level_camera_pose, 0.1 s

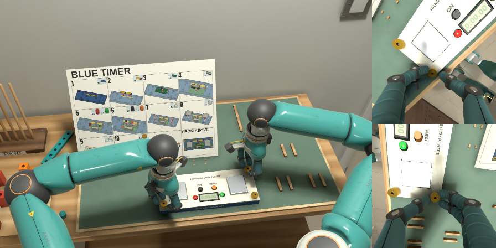R 188 928 665, -1 100 3, -30 -3 95, 18, tips 0 -18 146, 12 17 146, -12 17 146. L -52 927 549, -2 100 2, 72 3 -69, 19, tips 0 18 145, 12 -18 147, -12 -18 146. Base. Camera 985, 1 74 67, 100 -1 0
R547732416499600503470497595018t500500500i500500500m500500500 L487732387498600502572503431019t500500500i500500500m500500500 B500500500

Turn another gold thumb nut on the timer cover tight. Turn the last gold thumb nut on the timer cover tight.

R547732417498600502427498569018 L487732388497600501596503474019t500499500
